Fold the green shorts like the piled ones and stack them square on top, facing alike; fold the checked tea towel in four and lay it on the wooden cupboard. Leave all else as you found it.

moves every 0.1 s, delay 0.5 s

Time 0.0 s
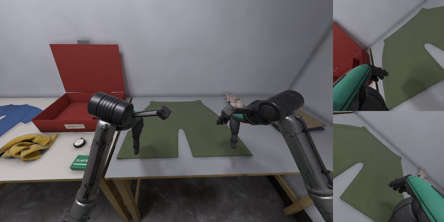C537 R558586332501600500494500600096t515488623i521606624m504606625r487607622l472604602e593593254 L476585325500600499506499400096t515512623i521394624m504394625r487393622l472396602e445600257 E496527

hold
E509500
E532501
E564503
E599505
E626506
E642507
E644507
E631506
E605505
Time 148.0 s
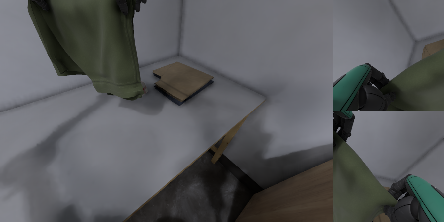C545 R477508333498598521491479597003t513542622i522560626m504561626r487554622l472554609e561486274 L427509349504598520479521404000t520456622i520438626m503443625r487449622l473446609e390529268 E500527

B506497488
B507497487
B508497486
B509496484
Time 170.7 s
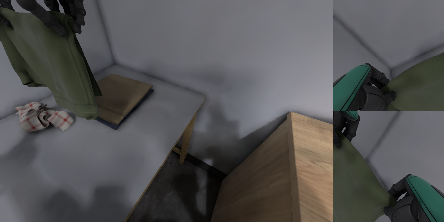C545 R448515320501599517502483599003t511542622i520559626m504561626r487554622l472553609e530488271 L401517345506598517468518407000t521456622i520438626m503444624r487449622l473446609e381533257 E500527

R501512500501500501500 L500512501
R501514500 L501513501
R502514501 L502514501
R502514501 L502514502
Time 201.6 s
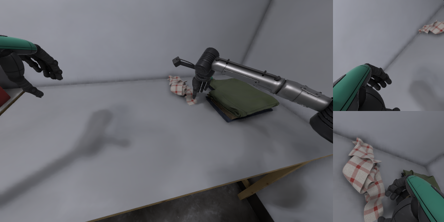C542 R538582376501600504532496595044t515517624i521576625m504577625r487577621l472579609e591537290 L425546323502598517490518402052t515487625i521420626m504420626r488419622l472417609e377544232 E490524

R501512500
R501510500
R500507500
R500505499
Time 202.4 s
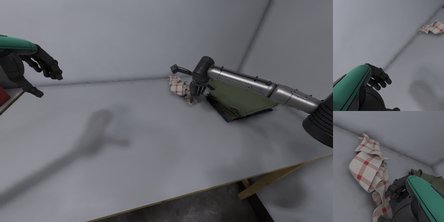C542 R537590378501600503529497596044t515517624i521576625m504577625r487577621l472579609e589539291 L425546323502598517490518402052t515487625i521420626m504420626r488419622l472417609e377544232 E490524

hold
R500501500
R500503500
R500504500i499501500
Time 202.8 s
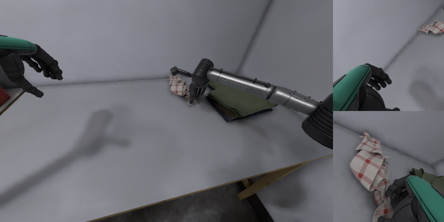C542 R537591378501600503529497596044t515517624i521576626m504577625r487577621l472579609e589540291 L425546323502598517490518402052t515487625i521420626m504420626r488419622l472417609e377544232 E490524

R500504500
R501504500i500501499
hold
R501504500
hold
Rt501500500
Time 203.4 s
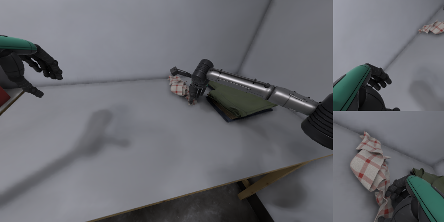C542 R537592378501600503529497596044t515517624i521576626m504577625r487577621l472579609e589540291 L425546323502598518490518402052t515487625i521420626m504420626r488419622l472417609e377544232 E490524

Ri500501501
R501504500
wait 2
Rt500503500i500498500m500497500r500497500l500497500
R501505500t501509499i500496500m500498500r500494500l500494500
Rt501520496i500490498m500495499
Rt502527493i500485497m500493498r500495500l500495500
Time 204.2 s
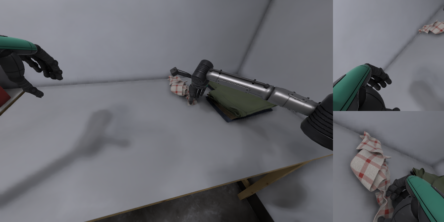C542 R537592378501600504529496596044t515517624i521576625m504576625r487577621l472579609e589540291 L425546323502598518490518402052t515487625i521420626m504420626r488419622l472417609e377544232 E490524

Rt502526491i499483496m500491498r500496500l500496500
R500504499t502515495i499487498m500493499r500495500l500495500
Rt501507498m500494499r500495500l501494500
R500504499t500503500m500495500r500495500l501495500
R500505499t501507497i500490497m500494499r500495500l500495500
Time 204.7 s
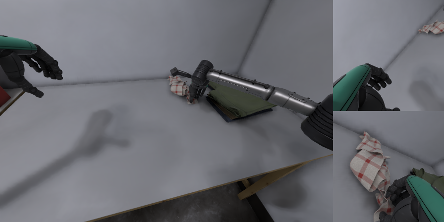C542 R537592378501600504529496596019t516536621i521568624m504571624r488571621l472573609e589540291 L425546323502598517490518402052t515487625i521420626m504420626r488419622l472417609e377544232 E490524

Rt501507498i500490498r500496500
Rt502514494i500486496m501493498r500497500l500497500
R500506499t503520490i500482494m501491498r500498500
R500506499t503524487i499480492m501490497r500498500l500497500
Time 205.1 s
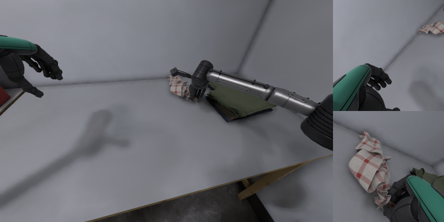C542 R537592378501600504529496596003t516545619i520562624m504565623r488564621l473566609e589540291 L425546323502598518490518402052t515487625i521420626m504420626r488419622l472417609e377544232 E490524

Rt503525485i499479491m500489496r500498500
Rt503526485i499478491m500488496r500497500l500497500
hold
R499505499t503527484r500498500
Rt503528483i494479491m501487494r500498500l500498500
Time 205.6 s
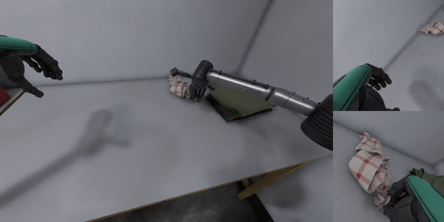C542 R537592379501600504529496595001t517545619i522561624m504562624r488560621l472562609e589540291 L425546323502598518490518402052t515487625i521420626m504420626r488419622l472417609e377544232 E490524

Rr500498500
Rt503529483m500487495
hold
Ri494478491r500499500
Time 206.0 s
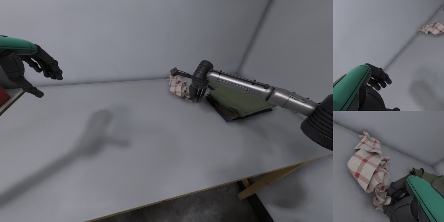C542 R537592378501600504530496595000t517545620i526559624m504562625r487557622l472559609e589540291 L425546323502598518490518402052t515487625i521420626m504420626r488419622l472417609e377544232 E490524

Rt503530482m501486494r500498500l500499500
Ri494477490
Rt504531482m501486494l500498500
R500500501500500500500r500498499
R501496501t504531481i495476489m502485494
R500492501500499500500
R499483501t504531481i495475489
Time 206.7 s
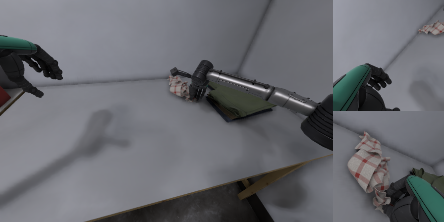C542 R537592378501600504529496595000t517545621i525558625m503561625r487554622l472556609e589540291 L425546323502598518490518402052t515487625i521420626m504420626r488419622l472417609e377544232 E490524

R498476501m500485493r500499500l500499500
R497471502501499499500
R496470502502498499500t504532480i495475488m500485493r500498500
R496468501i495474488
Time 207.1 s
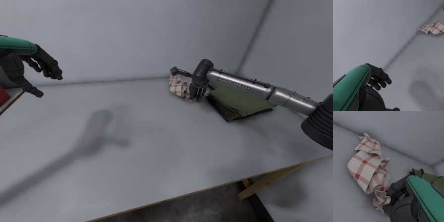C542 R537590378501600504529496596000t517545621i525559626m505560626r487553621l472555609e589540291 L425546323502598517490518402052t515487625i521420626m504420626r488419622l472417609e377544232 E490524

R496469500501498500500e498486501
R495468499502498500500
R495469499503498500500t505533480m501485493l501499500
R494471497503497499500
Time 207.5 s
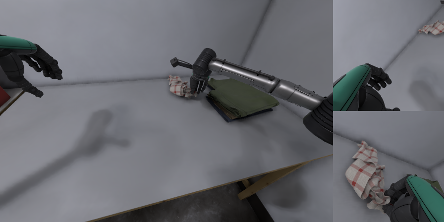C542 R536579379502600506527494596000t516545621i524559626m504560626r487552621l472554609e589536291 L425546323502598518490518402052t515487625i521420626m504420626r488419622l472417609e377544232 E490524

R493470496504495499500
R492470495505494499500i497473487m502484492r500499500
R492468494506495500500
R491469493505495500500e502487498
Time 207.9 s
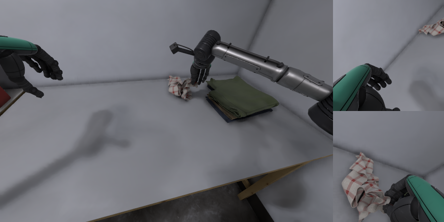C542 R534567379502600509525491597000t516545621i522559626m503559626r487551621l472553609e588532292 L425546323502598518490518402052t515487625i521420626m504420626r488419622l472417609e377544232 E490524

R490470492505495499500
R489470491505494499500m500484492
R488471490505494500500
R487471490505495500500
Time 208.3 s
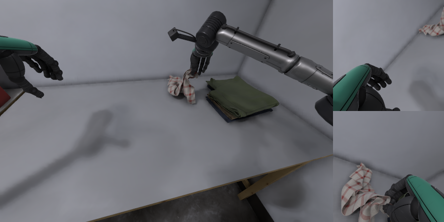C542 R531554378502599516518484597000t516545621i522559626m504560627r487551622l473553609e589528291 L425546323502598517490518402052t515487625i521420626m504420626r488419622l472417609e377544232 E490524

R486472489505495500500
R486473489505494499500
R487474489506494499500
R487476489506494500500
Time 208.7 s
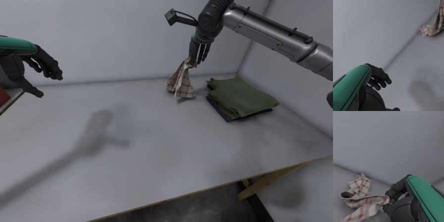C542 R526541374501597524509476597000t516546621i522560626m504560627r487551622l473553609e590524290 L425546323502598517490518402052t515487625i521420626m504420626r488419622l472417609e377544232 E490524

R487477488505493501500e502491497
R487477487505492501500
R486478486505491501500i498472487
R485479485505491502500
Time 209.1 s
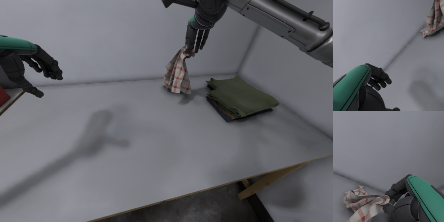C542 R521531370501595531502469595000t516546621i522560626m503560627r487551622l473553609e589521290 L425546323502598517490518402052t515487625i521420626m504420626r488419622l472417609e377544232 E490524

R484480484505491502500l500499500
R484480482506491502500t505533480
R483480481506491502500
R483481480505491501500
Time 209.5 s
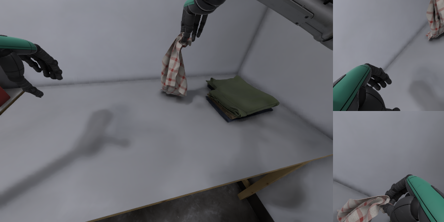C542 R515521365496593537492462592000t516546621i521560626m503560627r487550622l473553609e590518289 L425546323502598517490518402052t515487625i521420626m504420626r488419622l472417609e377544232 E490524

R483482480505491501500r500499500
R482483479505490502500t505532479
R482484479505491502500e501495498
R483486480505492501500e500493498
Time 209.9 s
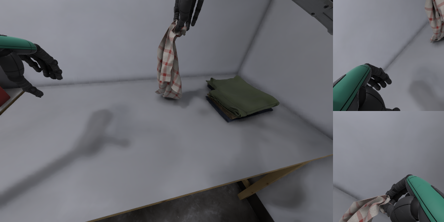C542 R508513359489589544482455587000t516547621i521560627m503558626r487550622l473552609e591517288 L425546323502598517490518402052t515487625i521420626m504420626r488419622l472417609e377544232 E490524

R484488481504492501500
R487491485503494501500
R491493489503496501500
R496496494i499470486
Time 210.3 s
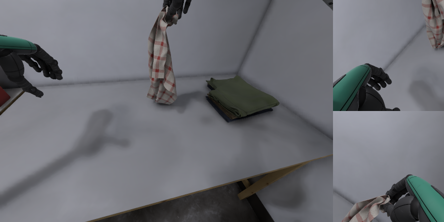C542 R501506351481585548472448581000t516547621i521561627m503558626r487550622l473552609e591515287 L425546323502598517490518402052t515487625i521420626m504420626r488419622l472417609e377544232 E490524

R499498498500499500500
hold
hold
hold
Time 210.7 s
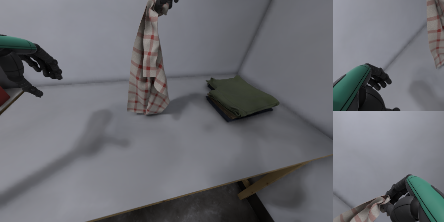C542 R495502344476582551465443575000t516547621i521561627m503558626r487549622l473552609e591514287 L425545323502598517490518402052t515487625i521420626m504420626r488419622l472417609e377544232 E490524

E501495
E503476
E506452
E508436
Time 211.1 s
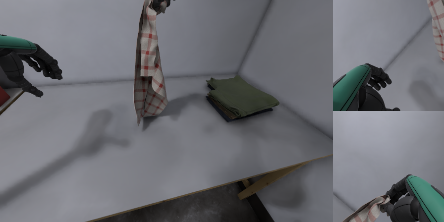C542 R495502344476583551465444575000t516547621i521561627m503558626r487549622l473552609e591514287 L425545323502598517490518402052t515487625i521420626m504420626r488419622l472417609e377544232 E490524

E507441
hold
hold
hold
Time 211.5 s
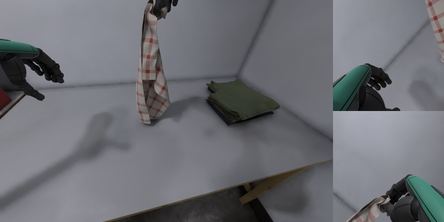C538 R496503343476583551465444575000t516547621i521561627m503558626r487549622l473552609e591515286 L426547323502598517489518402052t515487625i521420626m504420626r488419622l472417609e377546232 E491520

hold
hold
hold
hold
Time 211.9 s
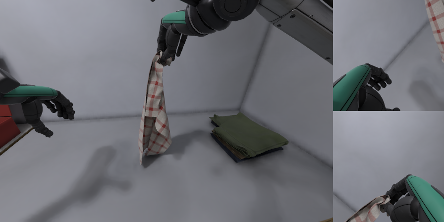C526 R498507342477583552467444576000t516547621i521561627m503558626r487549622l473552609e593519282 L428551323503598517487518402052t515487625i521420626m504420626r488419622l472417609e377550233 E492508

hold
hold
hold
hold
